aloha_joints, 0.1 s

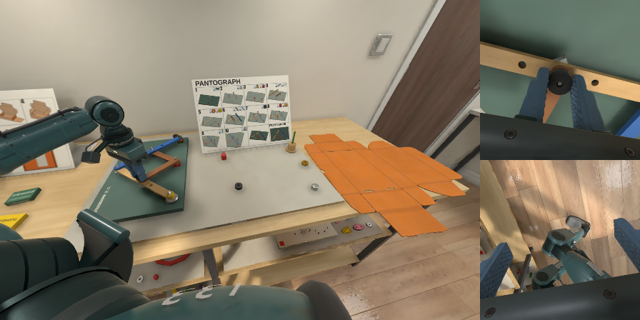R joints 85 109 -73 131 -81 98 -100, 247 -431 112, 0 0 -100, -84 -55 0, 110. L joints 123 99 -116 114 88 -99 -166, 316 475 71, -1 0 -100, 4 100 0, 24. Torso joints 307. Base. Camera 108 34 427, 72 31 -63, 40 -92 0
[2.144, 1.734, -2.022, 1.996, 1.539, -1.725, -2.898, 0.22, 1.488, 1.908, -1.282, 2.291, -1.408, 1.709, -1.753, 1.00, 0.307, 0.000, 0.000, 0.000]

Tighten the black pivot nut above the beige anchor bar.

[2.144, 1.736, -2.021, 1.999, 1.536, -1.721, -2.897, 0.13, 1.488, 1.907, -1.281, 2.291, -1.408, 1.710, -1.752, 1.00, 0.307, 0.000, 0.000, 0.000]
